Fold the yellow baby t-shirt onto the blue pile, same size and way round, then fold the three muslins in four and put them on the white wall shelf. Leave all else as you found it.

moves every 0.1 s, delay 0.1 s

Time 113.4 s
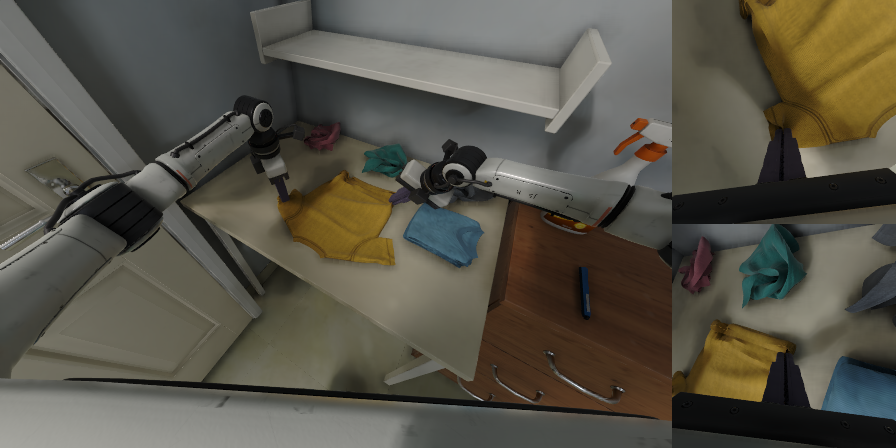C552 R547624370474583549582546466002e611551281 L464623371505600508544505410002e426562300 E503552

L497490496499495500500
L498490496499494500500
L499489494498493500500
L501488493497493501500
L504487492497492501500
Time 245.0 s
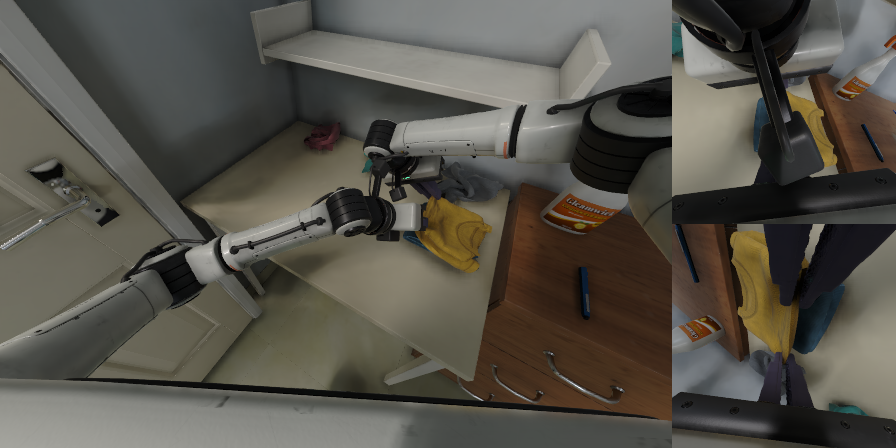C552 R570608358567572519429555545008e575530298 L555607334570559540571445456007e437584289 E503552

R495507504 L494508503
R495506503501500501500 L494507503500500501500
R497504502
R499502501 L499501500
hold
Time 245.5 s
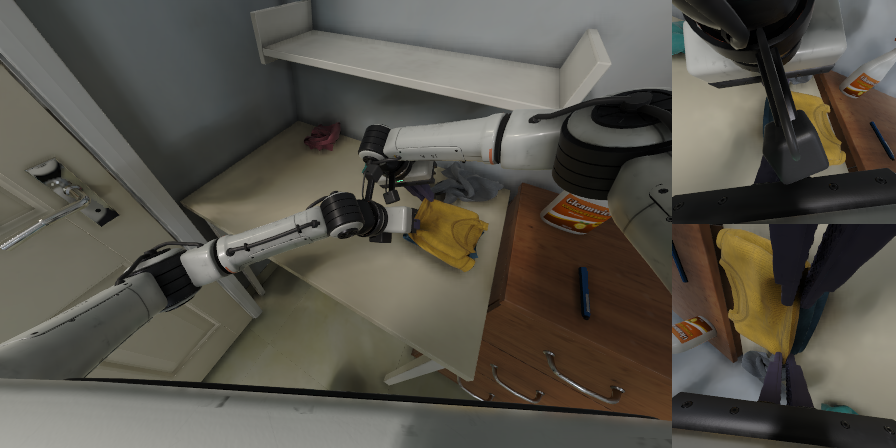C552 R567611360566573520428553545008e573533299 L552611336569560540572447455007e435585288 E503552

hold
R499502501 L500502502
R498504502 L499504504e498497502
R497505502 L498504503
R497504501500500500508 L498504502500500500508
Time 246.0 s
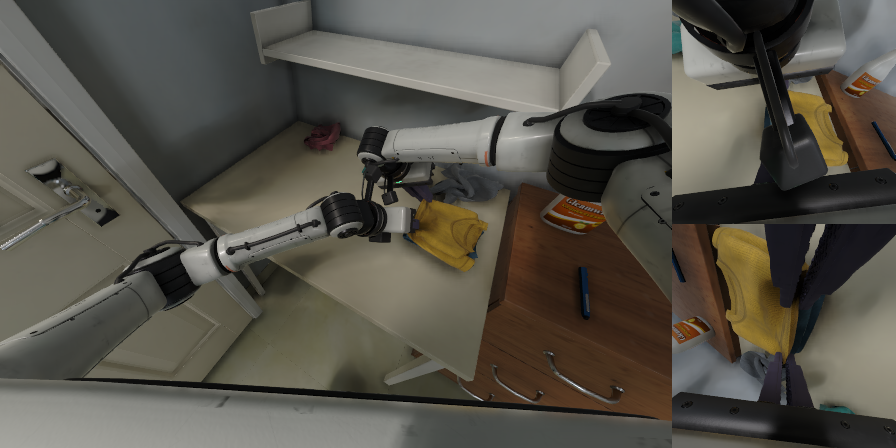C552 R567613360566573520428553545008e572534299 L552612337569560540572447455007e435585288 E503552

R498502501 L498503501
hold
hold
hold
hold
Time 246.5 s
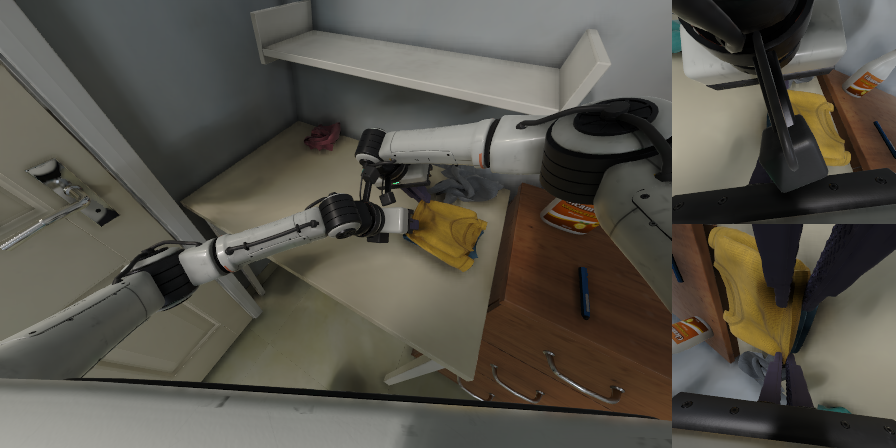C552 R566614361566573520428553545012e571535299 L551613337569560540572447455015e434585288 E503552

R500500500500500500510 L500499500500500500510
R499499501 L499499501
R498498501500500500504 L498498502500500500504
R496497502 L496497503
R494494504 L494494503
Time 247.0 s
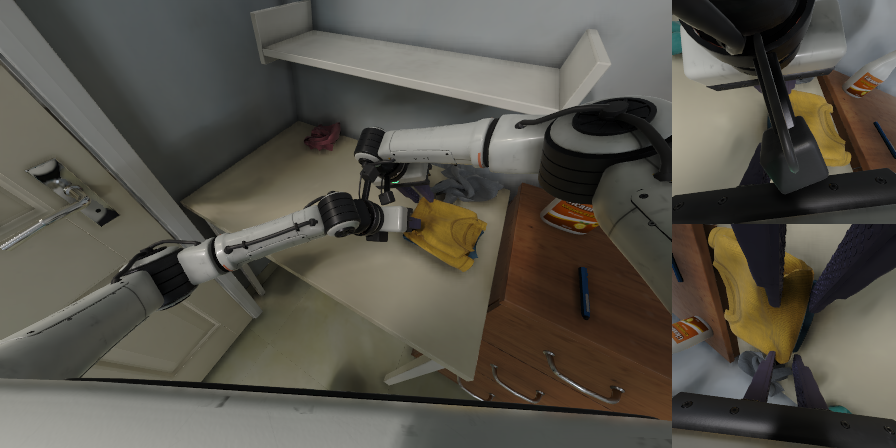C552 R565613361566573520428553545030e570535299 L551612338569560540572447455029e434584288 E503552

R492490505501500501500 L492490505501500502500
R491486506502500503500 L491486506503500504500
R493483505503500506500 L493483504504500505500
R494482503504500507503 L494483503504500506503
R497489502503500504500 L497489502502500505500
